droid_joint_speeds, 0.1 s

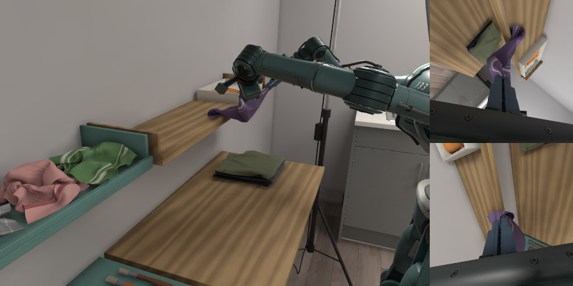R joints 86 19 -60 93 47 -91 -35, 597 -41 1268, 72 14 -68, -68 -6 -73, 2. L joints 116 48 -110 71 -32 59 53, 607 201 1285, 33 -74 -58, 51 -38 78, 2. Torso joints 504. Base. Camera 243 1227 1509, 38 -86 -33, -91 -41 1

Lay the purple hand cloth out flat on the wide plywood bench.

[0.11, -0.05, 0.01, -0.16, 0.13, -0.07, -0.22, 0.95, -0.04, 0.10, -0.03, 0.11, 0.16, -0.16, 0.41, 1.00, 0.000, 0.000, 0.000, 0.00]
